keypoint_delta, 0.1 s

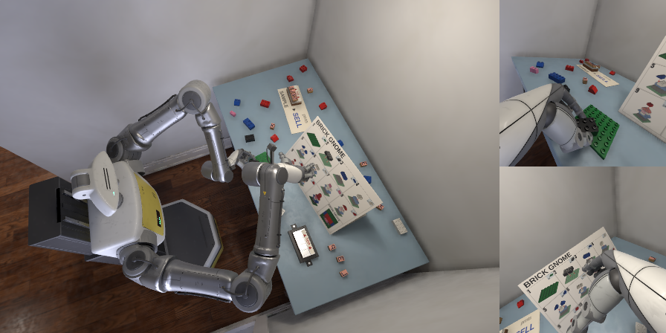R 130 895 419, 21 66 72, 89 18 -42, 104, tips 9 -10 133, 25 112 135, 7 113 135, -11 113 131. L -43 1158 533, 73 68 -7, -10 -1 -100, 14, tips 15 -29 134, 17 -71 135, 7 -47 72, -11 -44 63. Base. Camera 1959, -5 91 41, 100 5 0

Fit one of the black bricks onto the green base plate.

Rt500500500 L500491497502500519498500493t501485496i501516495m500500497r500500498 B500500500
